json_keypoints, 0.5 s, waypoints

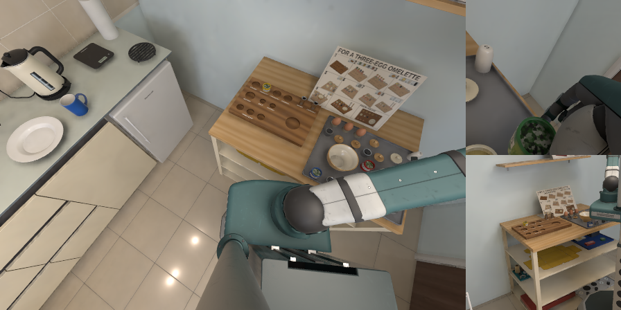R 269 -587 950, 26 -1 -97, -3 -100 0, 29, tips 14 16 124, 15 75 126, 6 45 64. Base. Camera -3 178 1722, 39 4 -92, 10 -100 0
{"arm": {"points": [238.0, -585.8, 1065.5, 269.8, -562.3, 949.6, 268.2, -611.2, 949.5], "thumb": [14.5, 16.0, 124.5], "index": [15.4, 75.1, 125.5], "middle": [6.3, 44.7, 63.6]}, "base": [0.0, 0.0, 0.000]}

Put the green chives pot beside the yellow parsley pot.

{"arm": {"points": [362.2, -447.7, 1110.7, 387.0, -422.6, 994.8, 396.0, -455.1, 994.6], "thumb": [15.5, 30.4, 122.5], "index": [16.1, 62.0, 123.1], "middle": [6.3, 44.8, 63.5]}, "base": [0.0, 0.0, -0.001]}
